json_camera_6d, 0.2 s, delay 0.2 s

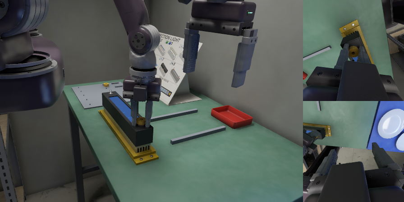R 113 -54 432, -5 92 39, 70 31 -64, 94. L -28 55 647, -5 92 39, -99 -9 10, 27. Base. Camera 405, 5 -92 -39
{"right": {"position": [0.113, -0.054, 0.432], "rotation": [0.708, -0.244, 0.663, 0.705, 0.314, -0.636], "gripper": 0.094}, "left": {"position": [-0.028, 0.055, 0.647], "rotation": [-0.124, 0.382, -0.916, -0.991, -0.093, 0.095], "gripper": 0.027}, "base": [0.000, 0.000, 0.000]}

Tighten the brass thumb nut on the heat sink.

{"right": {"position": [0.113, -0.053, 0.432], "rotation": [0.708, -0.244, 0.663, 0.705, 0.313, -0.637], "gripper": 0.094}, "left": {"position": [-0.028, 0.055, 0.647], "rotation": [-0.854, 0.158, -0.496, -0.518, -0.354, 0.778], "gripper": 0.000}, "base": [0.000, 0.000, 0.000]}
